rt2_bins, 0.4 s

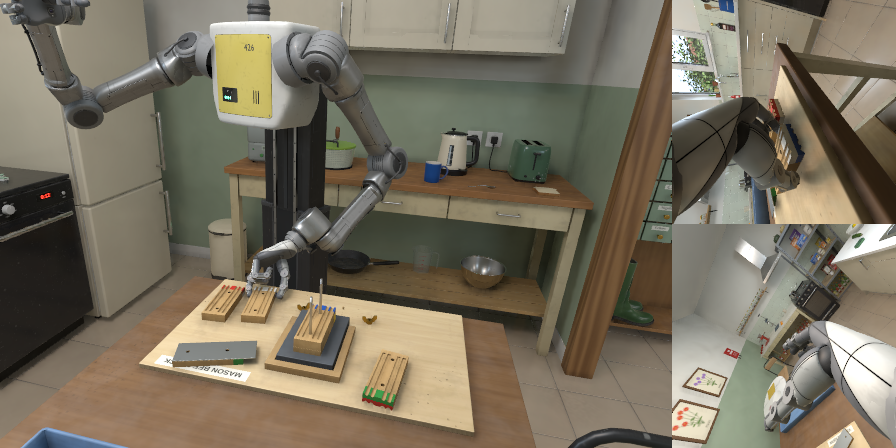R 556 -82 1474, 5 100 -3, 98 -6 -18, 104, tips 9 -10 133, 25 112 135, 7 113 135, -11 113 131. L 298 238 808, 62 36 -70, -50 86 0, 42, tips 12 -11 134, 16 -91 136, 7 -47 80, -11 -44 71. Camera 1005 912 1370, -78 -51 -35, -56 83 4

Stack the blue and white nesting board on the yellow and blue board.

0 128 128 128 128 128 128 0 128 128 128 128 128 128 128 128 128 128 128 128 128 128 128 128 128 128 205 129 120 128 128 134 128 128 128 128 128 128 128
